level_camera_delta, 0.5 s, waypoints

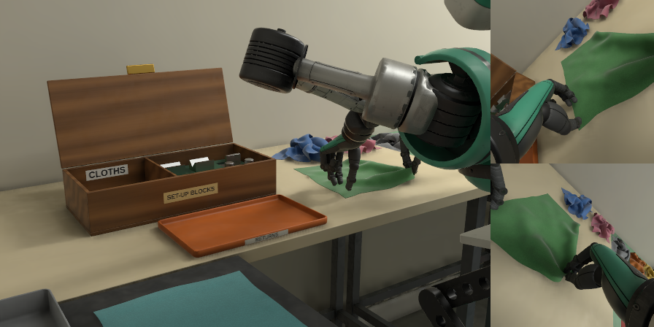R 425 400 1366, 0 100 0, -53 0 85, 0, tips 15 40 125, 25 50 125, 7 49 126, -10 43 56, -22 42 51. L 230 405 1264, 0 100 0, 44 0 -90, 31, tips 15 -24 124, 24 -70 126, 6 -70 125, -10 -40 66, -22 -39 60. Base. Camera 434, 0 27 96, 100 1 0

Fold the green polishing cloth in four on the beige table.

R500500500t507544474i493480489m496478485r500499501l501499501 L500510500500501500501t500500500i500500500m500500500r500500501l500499500 B500500500
